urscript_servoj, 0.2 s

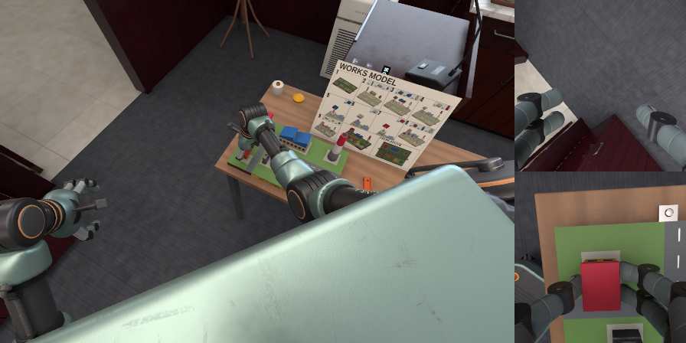R joints 25 -5 58 2 -75 52, 576 -162 64, 13 12 -98, 64 -77 0, 25, tips 0 -21 145, 12 22 146, -12 21 146. L joints -6 16 139 14 -105 3, 427 266 305, 46 0 -89, -88 16 -45, 66, tips 0 42 145, 12 -41 147, -12 -41 147. Torso joints 888. Base. Camera 113 -24 830, 43 -18 -89, -38 -92 0
servoj([0.4396, -0.0922, 1.0164, 0.0323, -1.3162, 0.9011]) # right
rq_move(205) # right
set_thumb([0.000, -0.021, 0.145]) # right
set_index([0.012, 0.022, 0.146]) # right
set_middle([-0.012, 0.021, 0.146]) # right
servoj([-0.1022, 0.2760, 2.4308, 0.2361, -1.8292, 0.0526]) # left
rq_move(122) # left
set_thumb([0.000, 0.042, 0.145]) # left
set_index([0.012, -0.041, 0.147]) # left
set_middle([-0.012, -0.041, 0.147]) # left
set_torso([0.888])
set_base([0.000, 0.000, 0.0000])

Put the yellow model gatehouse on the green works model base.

servoj([0.4525, -0.0929, 0.9795, 0.0241, -1.2973, 0.8990]) # right
rq_move(236) # right
set_thumb([0.000, -0.008, 0.141]) # right
set_index([0.012, 0.012, 0.143]) # right
set_middle([-0.012, 0.010, 0.143]) # right
rq_move(121) # left
set_thumb([0.000, 0.043, 0.145]) # left
set_index([0.012, -0.042, 0.147]) # left
set_middle([-0.012, -0.040, 0.147]) # left
